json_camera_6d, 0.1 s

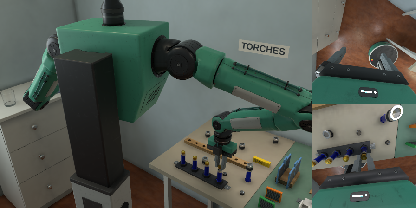R 270 257 1230, 3 90 44, 75 27 -60, 18. L -366 -77 1704, 4 90 44, 89 17 -42, 110. Base. Camera 1661, -4 -90 -44
{"right": {"position": [0.270, 0.257, 1.230], "rotation": [0.659, -0.353, 0.664, 0.751, 0.269, -0.603], "gripper": 0.018}, "left": {"position": [-0.366, -0.077, 1.704], "rotation": [0.454, -0.405, 0.794, 0.890, 0.170, -0.422], "gripper": 0.110}, "base": [0.000, 0.000, 0.000]}

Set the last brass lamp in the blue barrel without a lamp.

{"right": {"position": [0.270, 0.260, 1.231], "rotation": [0.659, -0.352, 0.665, 0.751, 0.269, -0.603], "gripper": 0.013}, "left": {"position": [-0.366, -0.077, 1.704], "rotation": [0.454, -0.404, 0.794, 0.890, 0.169, -0.423], "gripper": 0.110}, "base": [0.000, 0.000, 0.000]}
